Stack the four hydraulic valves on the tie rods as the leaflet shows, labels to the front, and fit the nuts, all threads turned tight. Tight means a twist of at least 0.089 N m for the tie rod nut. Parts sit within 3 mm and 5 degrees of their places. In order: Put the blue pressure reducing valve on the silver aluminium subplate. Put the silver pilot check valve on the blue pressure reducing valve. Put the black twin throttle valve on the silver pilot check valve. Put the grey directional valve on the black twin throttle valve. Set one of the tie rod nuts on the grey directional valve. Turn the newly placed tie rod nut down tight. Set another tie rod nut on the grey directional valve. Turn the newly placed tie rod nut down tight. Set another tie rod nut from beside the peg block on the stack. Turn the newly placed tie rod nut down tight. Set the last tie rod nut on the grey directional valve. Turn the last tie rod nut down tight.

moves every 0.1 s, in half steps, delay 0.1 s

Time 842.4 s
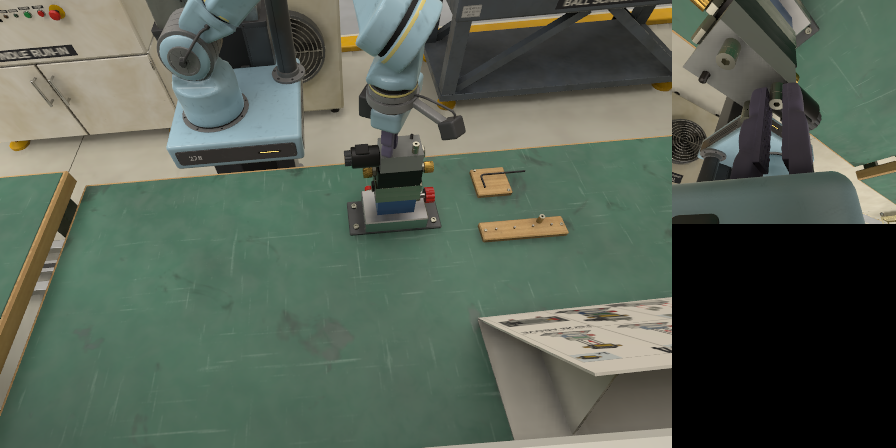C556 R515612358500600500438500421009e496554437

R498504502500590500500
R496504499500544500500
R497504495500484500510
R499504494500426500506
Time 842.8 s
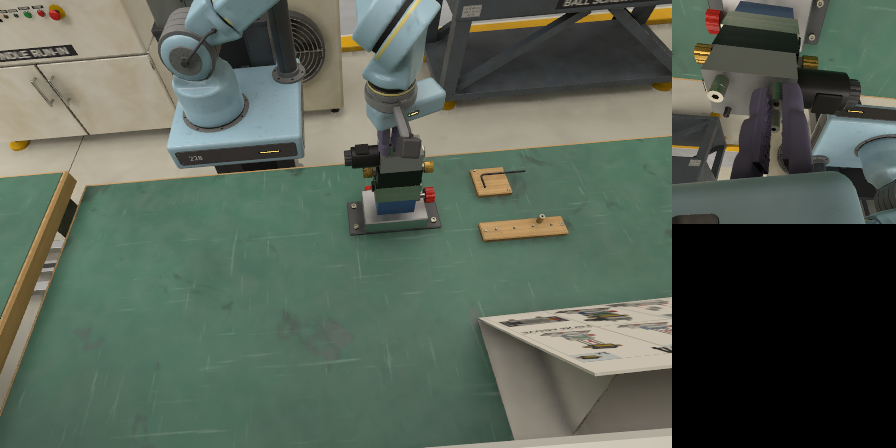C556 R515612359500600500408500461009e500558438

R502504492500392500500
R505500495498384500500e462454479
R507498495498382500500
R509498498500382500500
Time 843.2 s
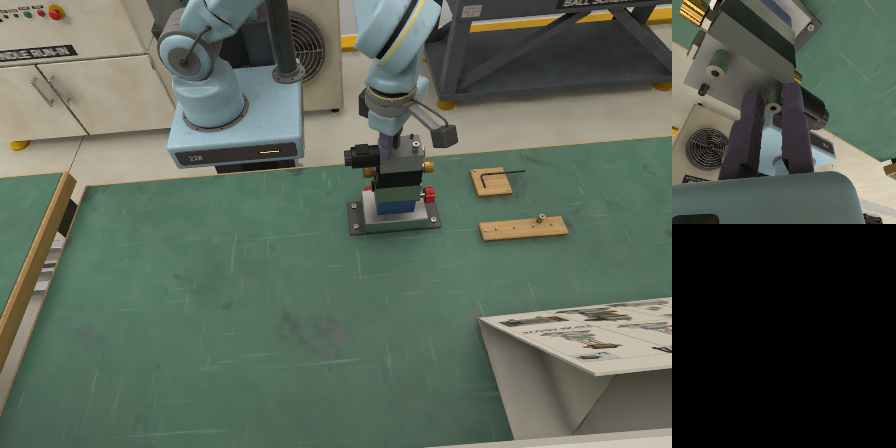C556 R515612357500600500464500407015e491548434

R506498499500384500500
R508500502498384500500
R507498504498384500500e465474480
R505498505500384500500e469478481
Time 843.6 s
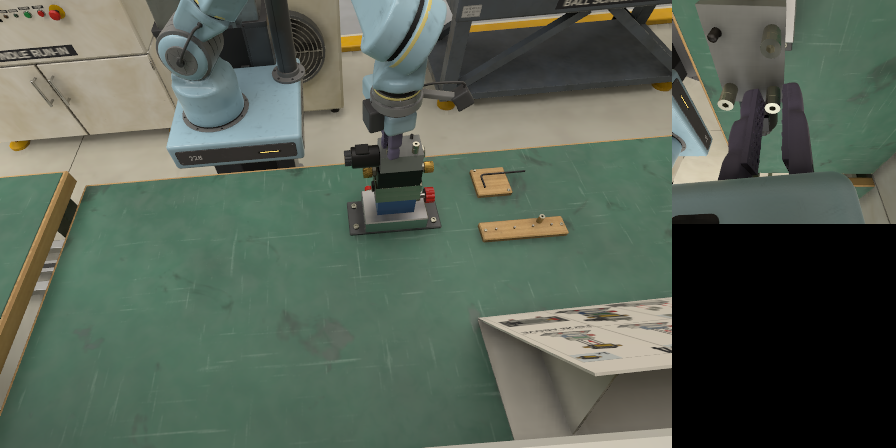C556 R517612358500600500551500414016e482541429

R505500507500384500500
R503500507498384500500
R502500509498382500500
R500498508498384502500
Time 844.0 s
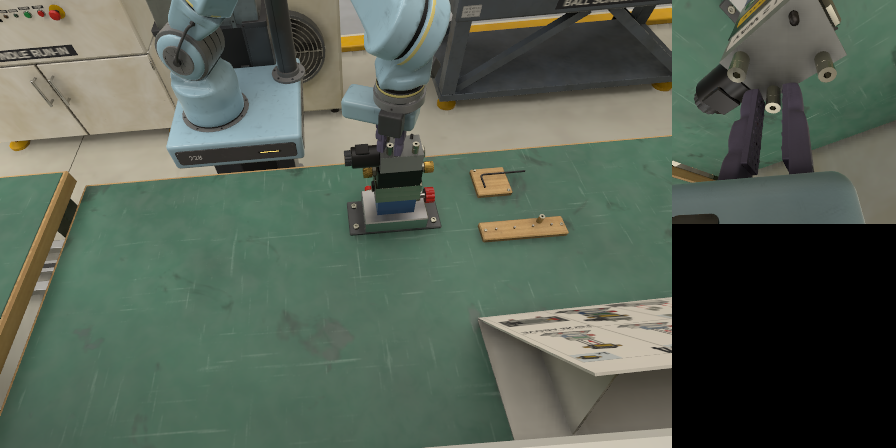C556 R518612359501600500599499486015e474536424

R498498508498386502500
R496500507500386500500
R495500505500388500500e477490485
R495500505498390500500
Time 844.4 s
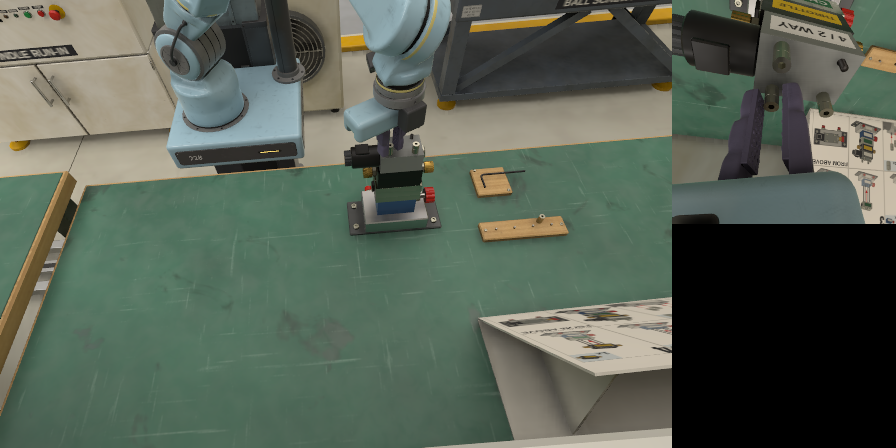C556 R517612360500600500574500567015e468533420

R495500505498390500500
R492500500498390500500
R492500500500388500500
R494498501500390502500
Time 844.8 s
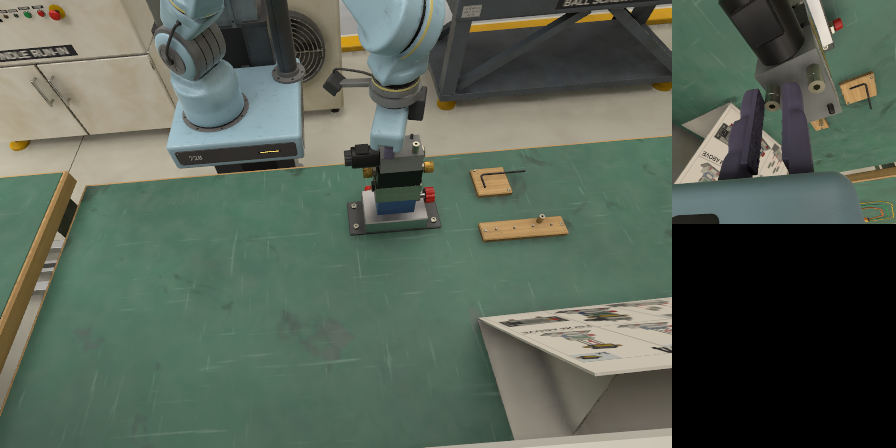C556 R516612361500600500500500600016e462531415

R495500497498400500484
R497500495498438500500
R501500496500480500500e502502500
R502500498
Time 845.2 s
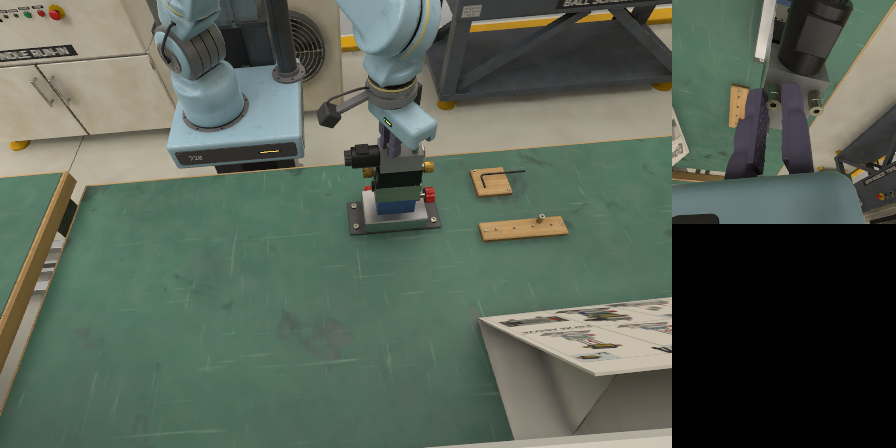C556 R515612360500600500444500583010e460531413

hold
hold
hold
hold
R503500503500544500500
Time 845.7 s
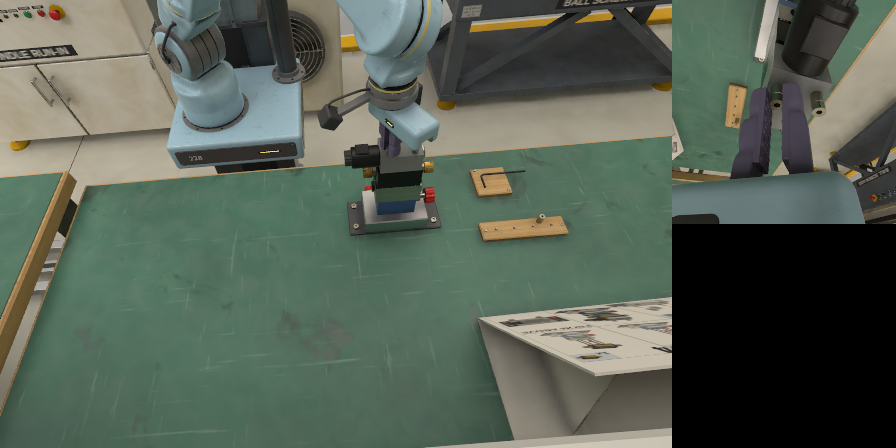C556 R515612360500600500444500583009e460531413

R503500503500590500500
R506500501500608498500
R506500501502610498500
R506500499502612500500e528508522
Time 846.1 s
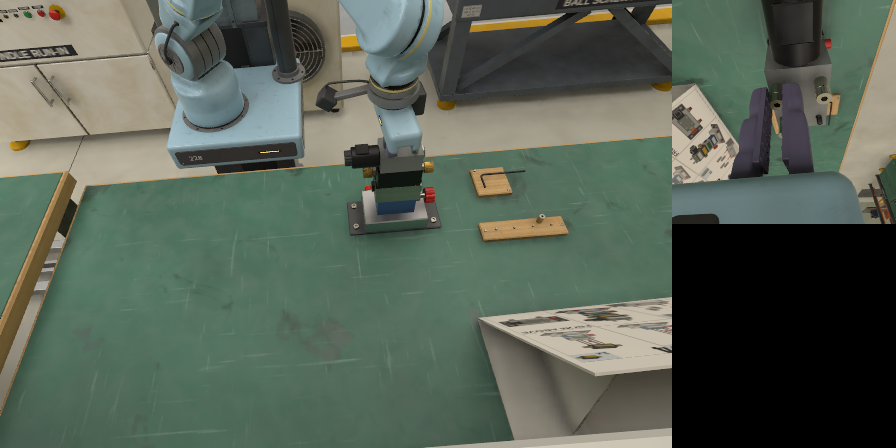C556 R516612360501600500506500600009e464532416

R504500499502612500500
R504502499502612500500
R505502497502610500500
R503502497502612500500e532514521
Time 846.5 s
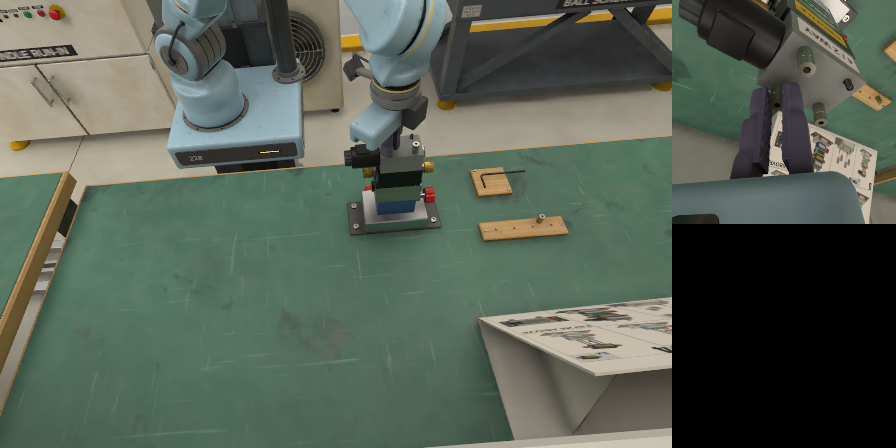C556 R517612360500600500585500553009e469534421

R503502497502616500500
R501502496502618500500
R501502496502618498500
R499502496502618498500e536522524
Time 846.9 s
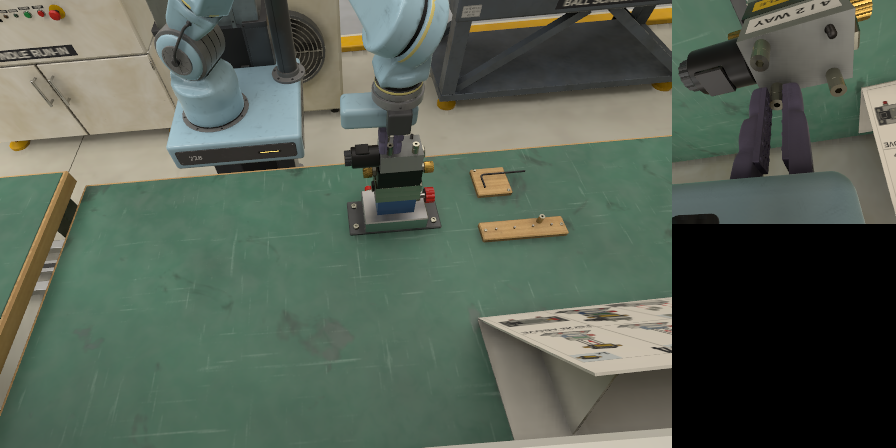C556 R517612359500600500598500479009e476537425

R498502498502618498500
R498504498502618500500
R497504497502620500500
R496504499502616500500
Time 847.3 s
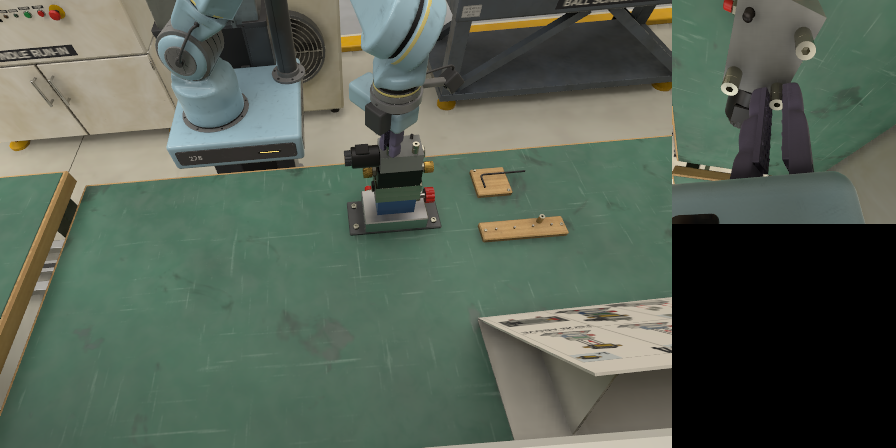C556 R516612358500600500544500410009e484543431

R496504499500616500500e545538526
R496504501500618500500
R498504502500616500500
R497504503502618500500
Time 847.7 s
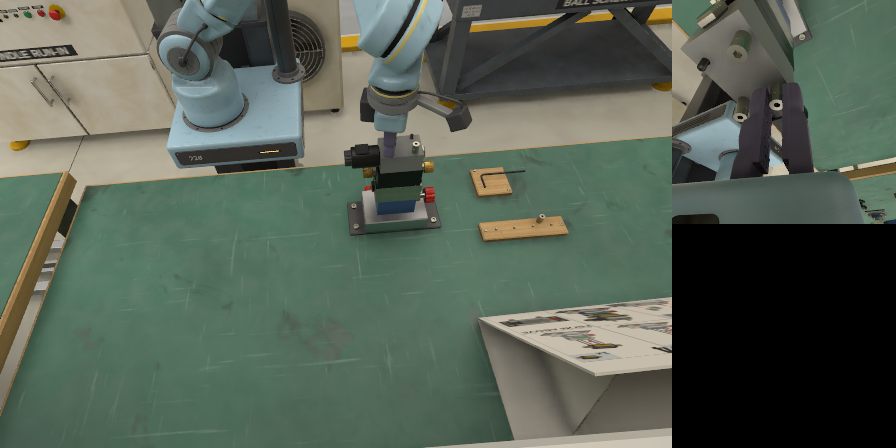C556 R515612358500600500458500409009e494551436

R497504503502618500500
R498504502500592500500
R496504499500544500500
R497504497500484500510e500500498
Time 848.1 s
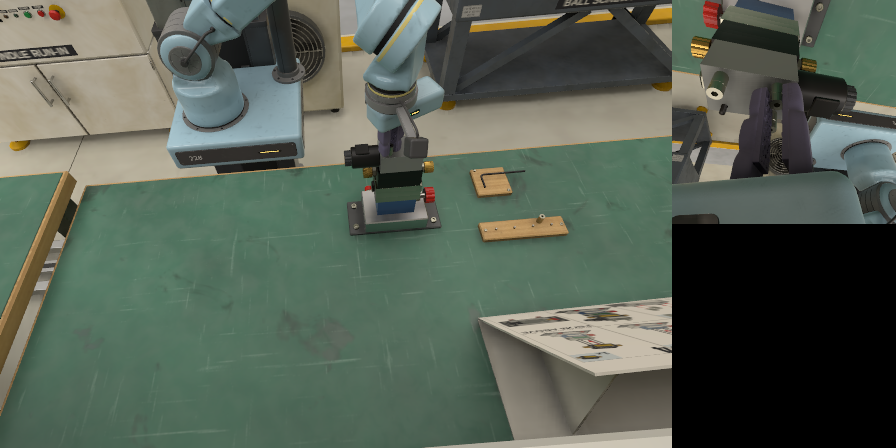C556 R515612359500600500407500462009e500559438

R499504494498426500506
R502502492498392500500
R503498495500384500500
R507498495500382500500
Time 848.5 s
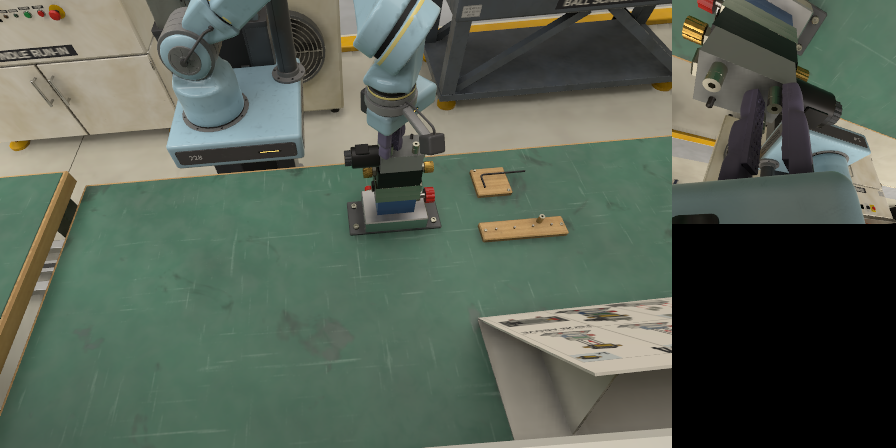C556 R515612358500600500445500417016e493550435

R509498498498384500500
R508498502498384500500
R508500502500384500500
R507500504500384500500e466476476
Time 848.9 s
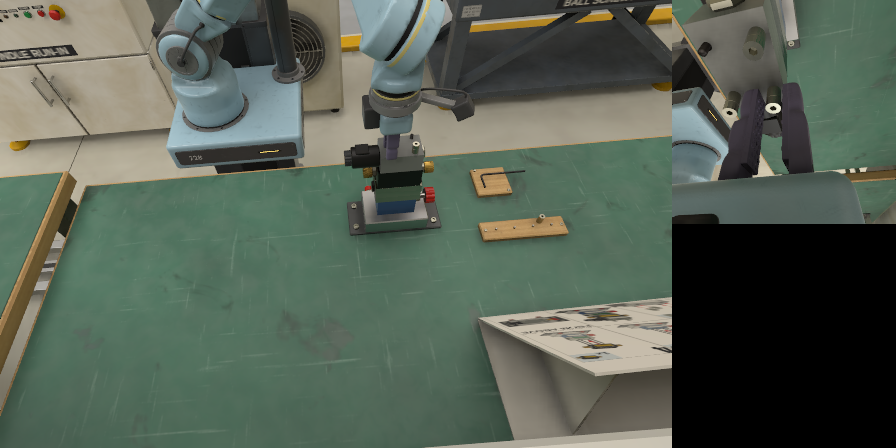C556 R517613357500600500540500409016e484542429

R505498505500384500500e467478481
R505498507498384500500
R503498505498384500500
R502500509500382500500
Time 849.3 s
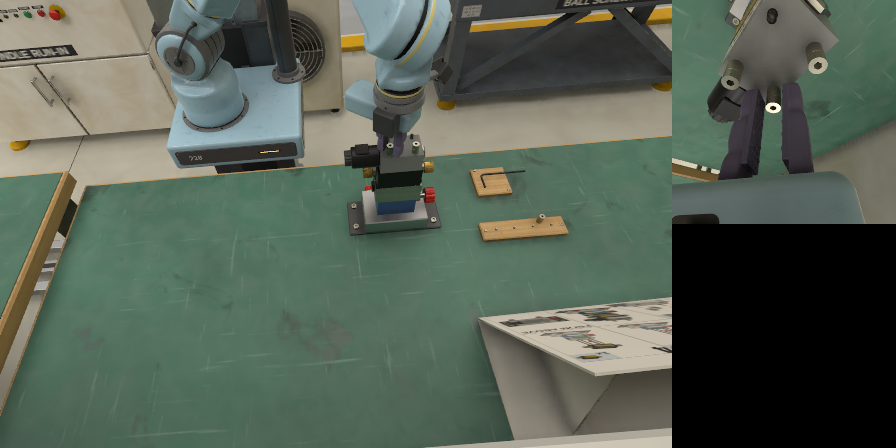C556 R518612358500600500596500474016e476537425

R500500508500382500500
R498500508498384500500e472486486
R496500507498388500500
R496500507498388500500
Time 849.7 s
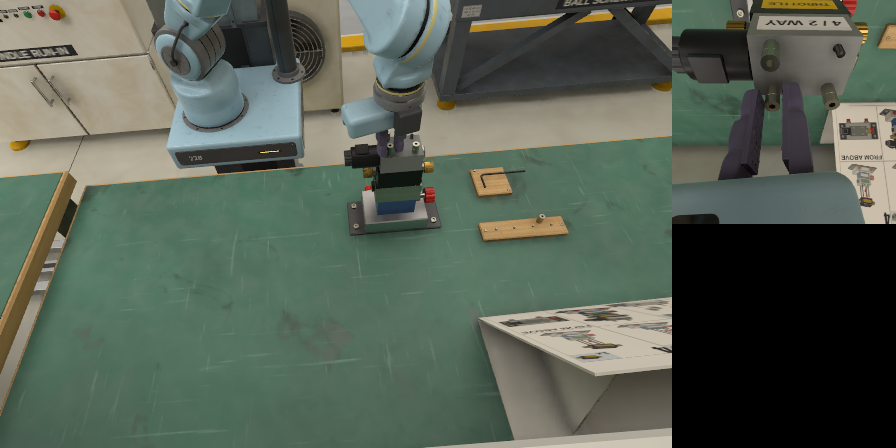C556 R518612360500600500581500558015e469534421

R493500503498390500500
R493498503498388502500
R493498503498388502500
R494500501500390500500e479494485
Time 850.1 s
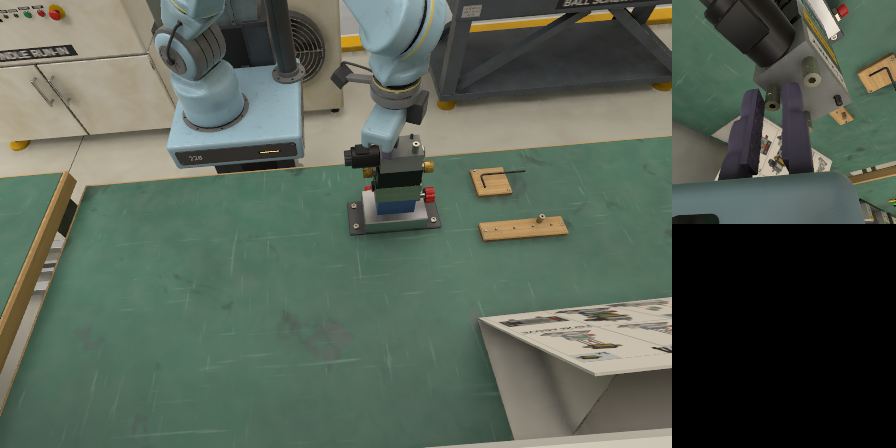C556 R516612361500600500520500598016e463532416

R492500500500392500500
R494500499498400500484
R497500495498436500500
R501500494500480500500
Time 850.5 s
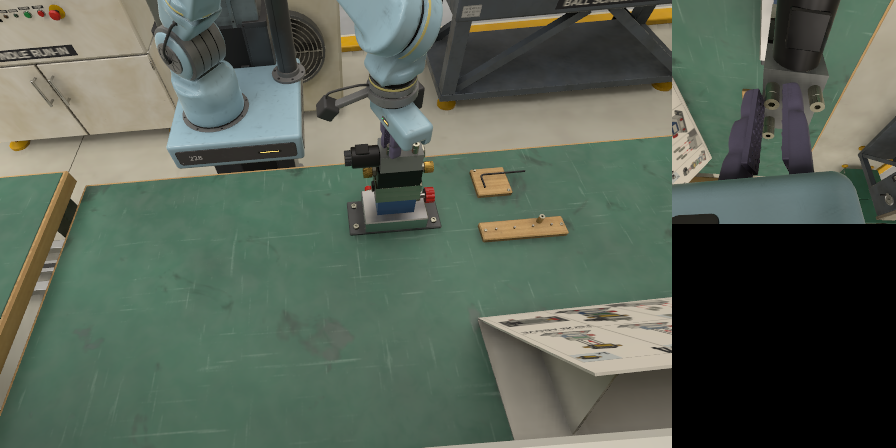C556 R515612361500600499447501585012e460531413

hold
hold
R502500500502546500500
R503500503502590500500
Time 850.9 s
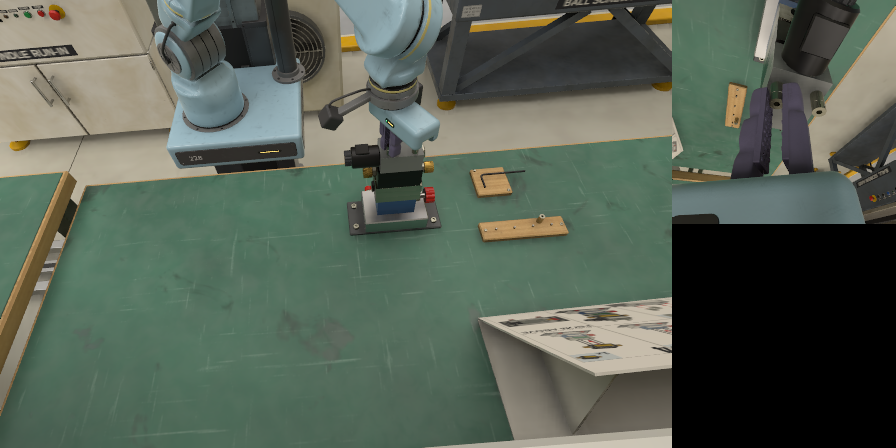C556 R515612360500600500448500585009e460531413

R504502501500608500500e524504524
R504502501500610500500
R504502501502612500500
R504502499502612500500
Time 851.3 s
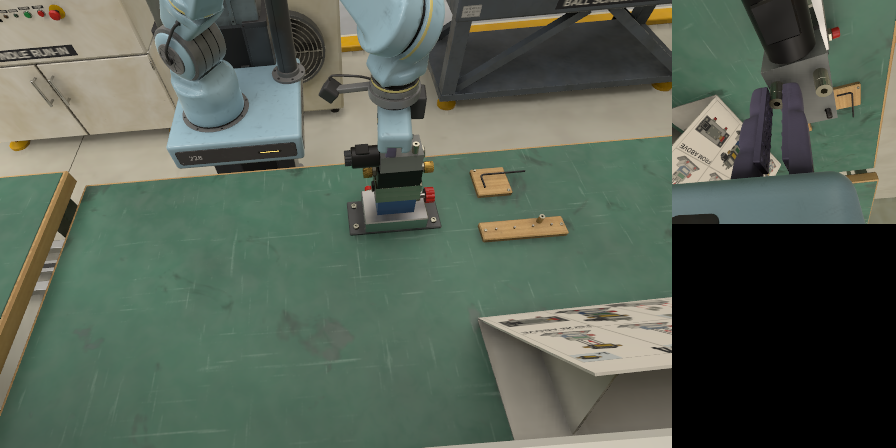C556 R516612360500600499526501597009e465532417

R504502499502612500500e528510521
R502502498502612500500
R502502498502614500500
R502502498502616498500
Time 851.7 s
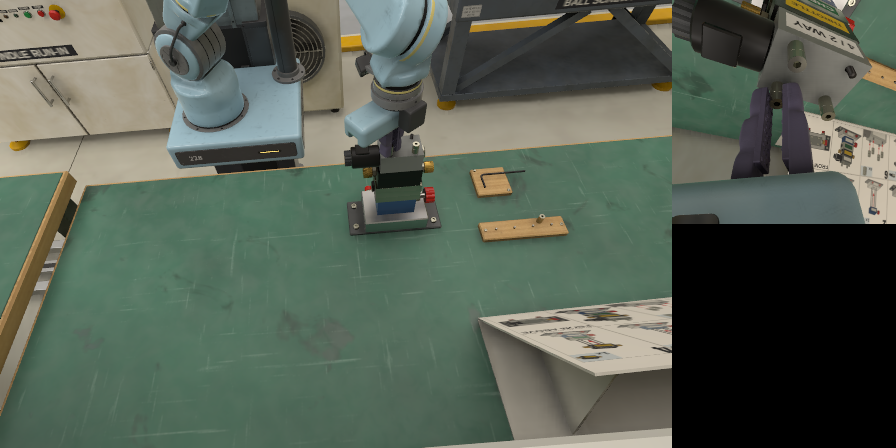C556 R517612359500600499590500544009e471534422

R500502498502618498500e534518524
R500502498502618498500
R500504498502618500500
R498504498502618500500
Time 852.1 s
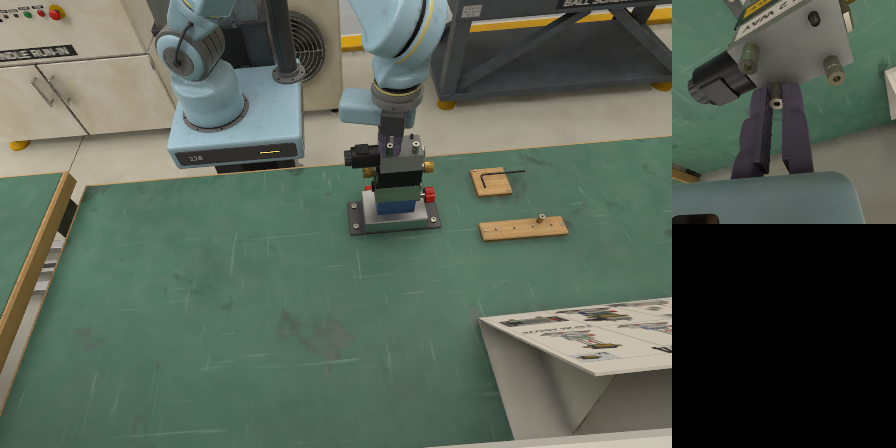C556 R517612358500600499585500447009e478538427

R498504500502616498500e540526523
R498504500502618498500
R498504500502616500500
R498504500502618500500
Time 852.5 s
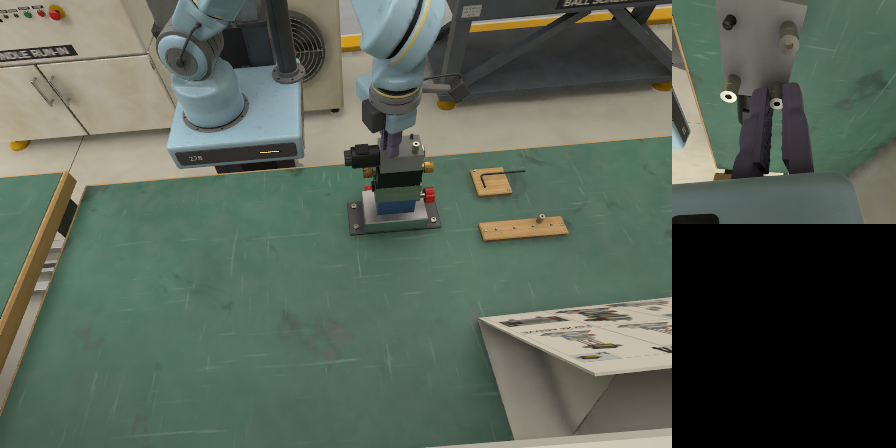C556 R516612358500600500513500401009e486544432

R498504502500618500500
R498504502500618500500e547548527
R498506502500618500500
R498506502500618500500
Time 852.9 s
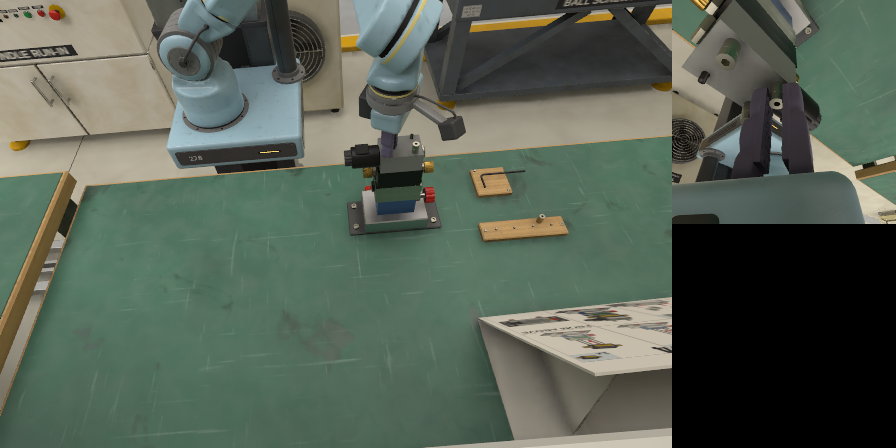C556 R515612358500600500439500421009e496553437

R498506502500592500500
R496506499500544500500
R497504495498484500510
R500504492498426500506
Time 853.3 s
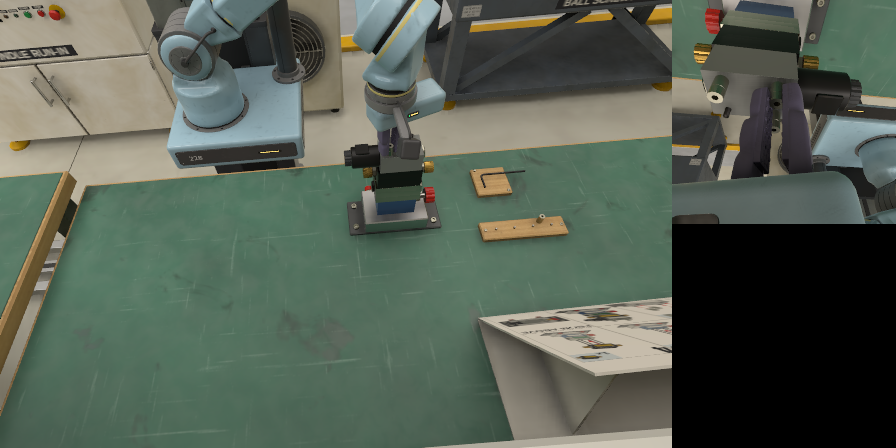C556 R515612359500600500408500461009e499558438

R502504492500392500500
R505500495500382500500
R507498497498382500500e462458479
R509498498498382500500
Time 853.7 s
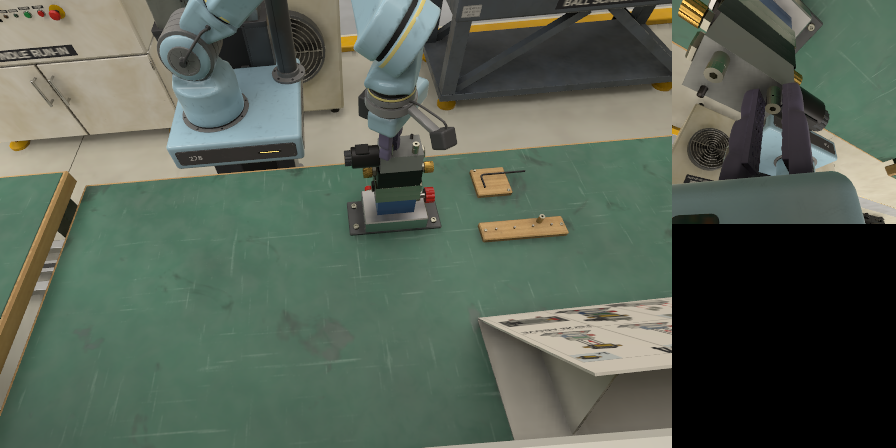C556 R515613357500600500464500407015e490548434

R508498500498384500500
R506498501498382500500
R505498503500384500500
R507500506500384500500
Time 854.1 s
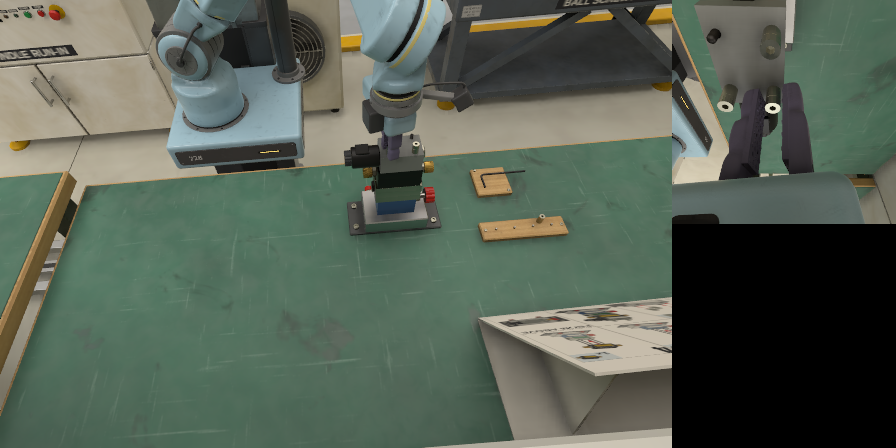C556 R517613358500600500559500419015e481540428

R505500505498382500500e469480481
R503498507498384500500
R502498509498382502500
R500500508498382502500
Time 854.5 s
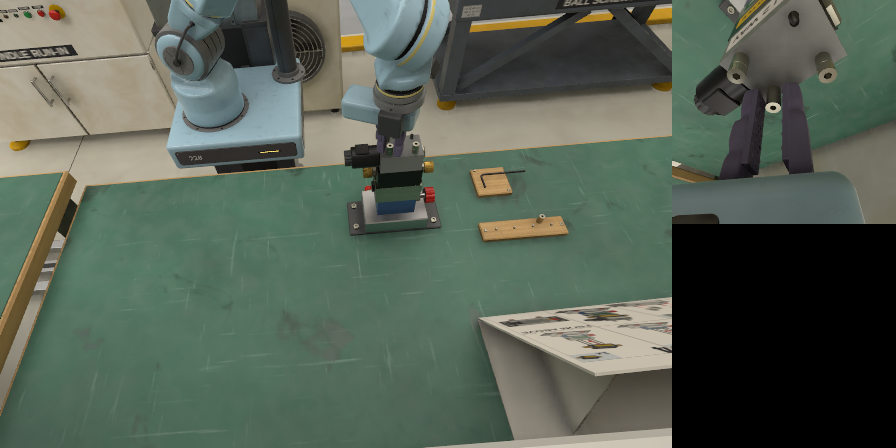C556 R518613359500600500600500497015e474536424

R498500508500386500500
R497500505500386500500
R495498505498386500500e474490486
R494498507498390500500
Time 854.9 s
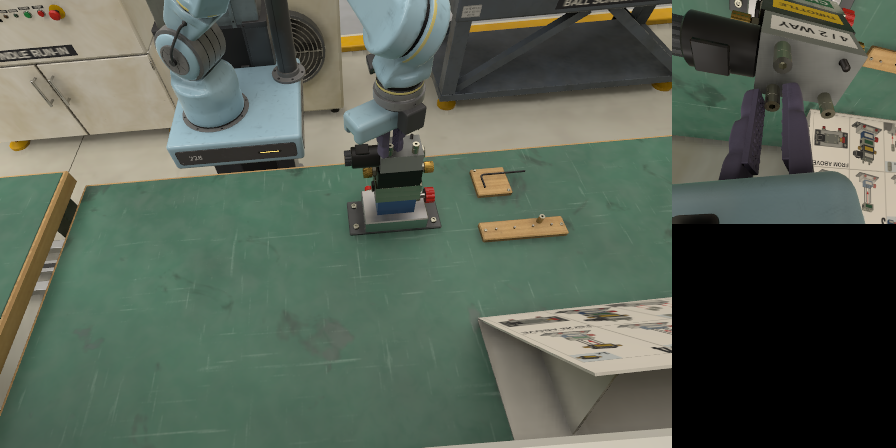C556 R517613360500600500574500567015e468533419

R495500505498390500500
R492500500498390500500
R494500501500390502500
R494500499500390502500
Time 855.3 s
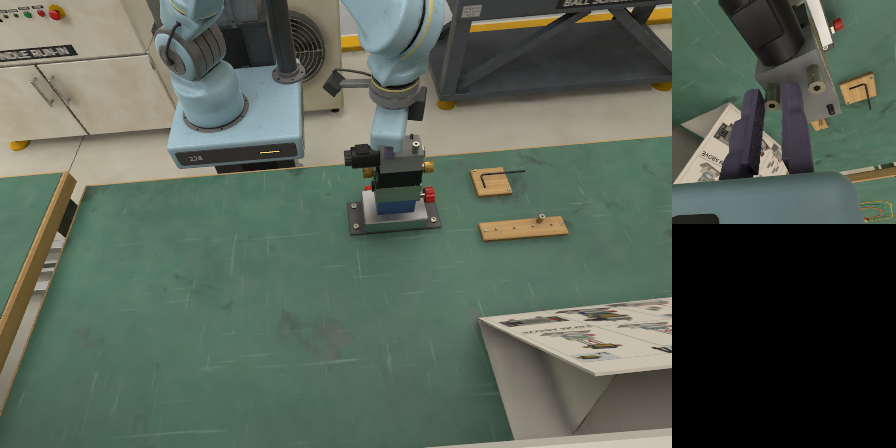C556 R516612361500600500499500600015e462532415

R495500497498402500485
R497500497498440498500
R501500496500478500500
R500500500
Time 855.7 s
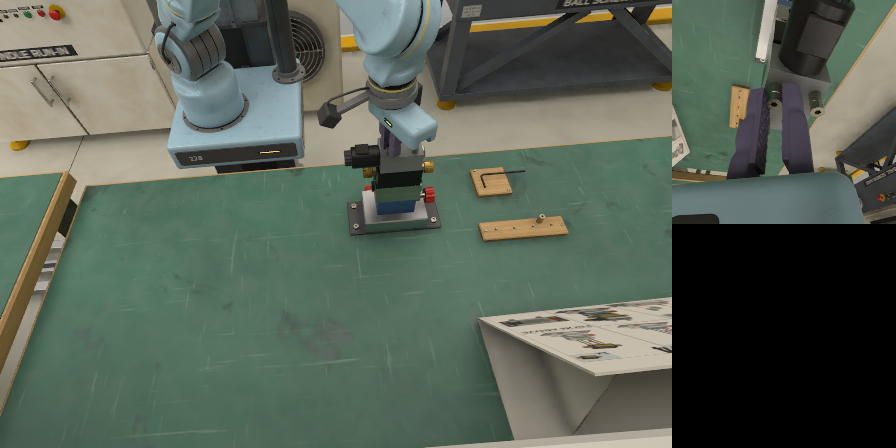C556 R515613360500600500444501583010e459531412

hold
hold
R502500500500546500500e513500513
R504500501502592498500
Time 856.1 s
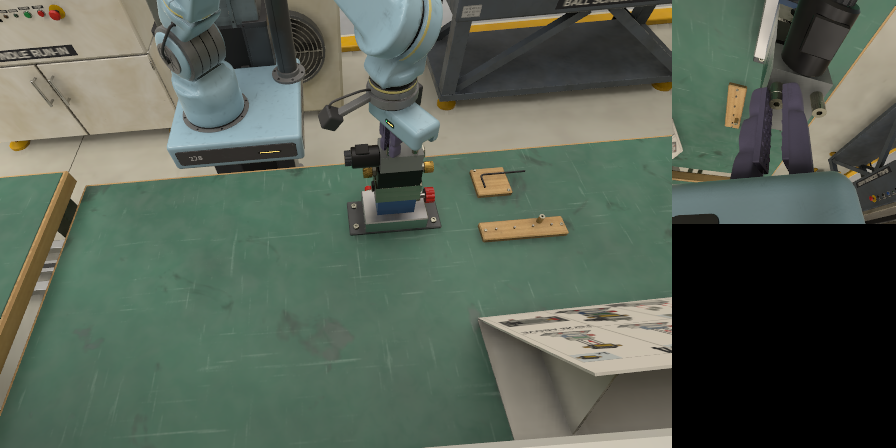C556 R515613360500600500447500585009e460531413

R504500501502608500500
R504500501502608500500
R504500501500612500500e526506522
R504502499502612500500
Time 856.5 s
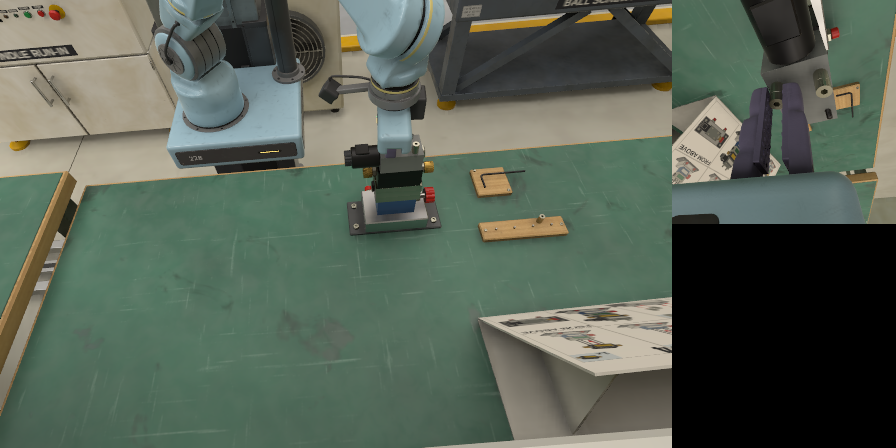C556 R516612360501600500537500593009e465532417

R504502499502612500500
R502502498502612500500
R502502498502614500500e532514523
R502502498502614500500
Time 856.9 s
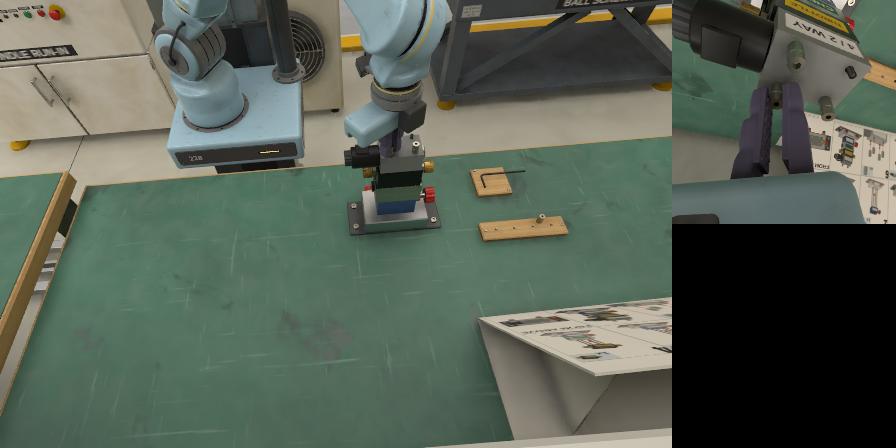C556 R517612359500600499590500544009e471534422

R500502498502618500500
R500502498502618498500
R500502498502618498500e536520522
R498502498502618498500
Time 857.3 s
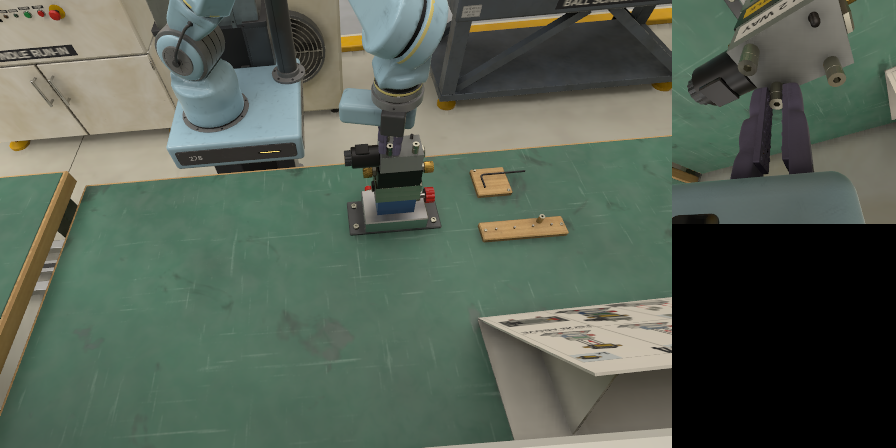C556 R517612358500600499590500457009e478538427

R498504500502616498500
R498504500502616498500e540530523
R498504500502618500500
R498504500502618500500
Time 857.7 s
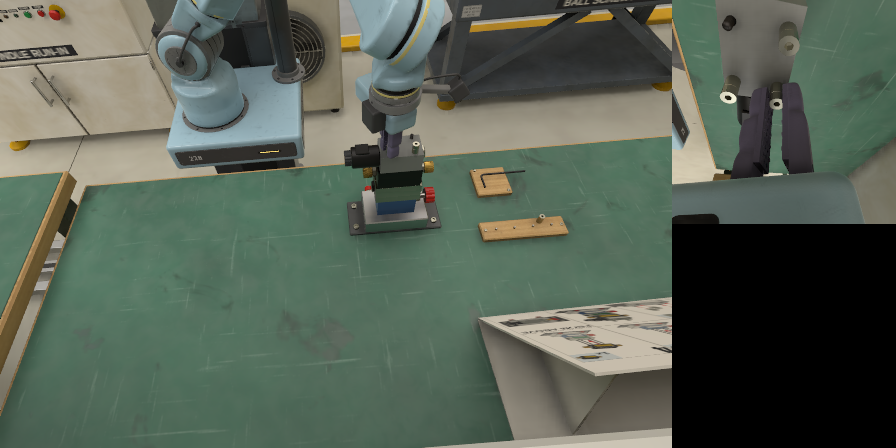C556 R516612358500600500524500403009e486544432

R498504502502618498500
R498504502500618500500e548546525
R498504502500618500500
R500504502500616500500
